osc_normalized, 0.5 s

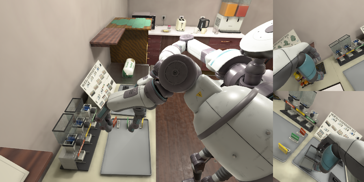R 513 -384 153, 1 0 -100, 99 -17 1, 50, tips 22 23 153, 33 94 154, 9 94 154. L 716 187 491, 16 -3 -99, -97 20 -16, 50, tips 21 -23 153, 34 -93 154, 9 -93 154. Base. Camera 727 517 867, -15 -79 -59, -98 18 1

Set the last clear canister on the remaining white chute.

[0.482, 0.142, 0.385, 0.019, -0.046, -0.025, 0.41, 0.000, 0.000, 0.000, 0.000, 0.000, 0.000, 0.000, 0.000, 0.000, 0.000, 0.000, 0.000, 0.000, 0.000, 0.000, 0.17, 0.000, 0.000, 0.000, 0.000, 0.000, 0.000, 0.000, 0.000, 0.000, 0.000, 0.000, 0.000]
